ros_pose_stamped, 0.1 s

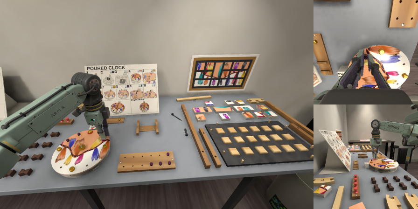R 652 227 934, 0 0 -100, -100 -5 0, 9. Base. Camera 245 -2 1363, 83 -2 -55, -2 -100 0
pose: {position: {x: 0.6521, y: 0.2274, z: 0.9345}, orientation: {x: 0.725, y: -0.689, z: -0.001, w: 0.001}}
gripper: {position: 0.0087}
base: {forward: 0.0000, left: 0.0000, turn_left: 0.000}

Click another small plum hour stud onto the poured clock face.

pose: {position: {x: 0.6531, y: 0.2284, z: 0.9285}, orientation: {x: 0.725, y: -0.689, z: -0.001, w: 0.001}}
gripper: {position: 0.0000}
